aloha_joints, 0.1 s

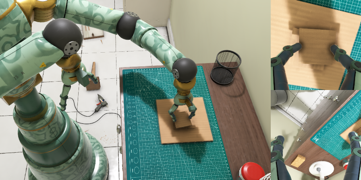R joints 116 13 -87 89 113 -98 -12, 356 34 266, 0 0 -100, 0 100 0, 83, tips 0 -50 96, 0 49 97. L joints 62 43 -51 68 -110 78 -111, 520 258 45, 27 -20 -94, -59 -81 0, 38, tips 0 25 96, 0 -24 97. Torso joints 468. Camera 678 -136 763, -38 43 -82, 75 66 0
[1.085, 0.749, -0.890, 1.184, -1.913, 1.363, -1.935, 0.46, 0.000, 0.025, 0.096, 0.000, -0.024, 0.097, 2.025, 0.230, -1.522, 1.554, 1.973, -1.714, -0.209, 1.00, 0.000, -0.050, 0.096, 0.000, 0.049, 0.097, 0.468]

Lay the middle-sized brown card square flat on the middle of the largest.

[1.070, 0.763, -0.884, 1.108, -1.854, 1.349, -2.140, 0.28, 0.000, 0.021, 0.095, 0.000, -0.018, 0.095, 2.024, 0.231, -1.523, 1.554, 1.972, -1.714, -0.210, 1.00, 0.000, -0.049, 0.096, 0.000, 0.049, 0.097, 0.468]
